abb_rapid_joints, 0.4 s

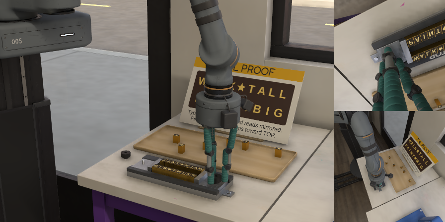R joints -26 -8 71 90 -6 22 77, 526 289 41, 0 0 -100, -74 -67 0, 24. Torso joints 868. Camera 1333 -431 587, -77 55 -34, 58 81 -1
MoveAbsJ [-25.9,-8.4,71.0,90.0,-5.9,21.9,76.8], vmax, fine, tool0;
g_MoveTo 24.4;
Set_torso [867.8];

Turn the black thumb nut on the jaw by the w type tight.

MoveAbsJ [-32.8,1.3,70.9,90.5,-6.1,21.0,127.5], vmax, fine, tool0;
g_MoveTo 18.8;
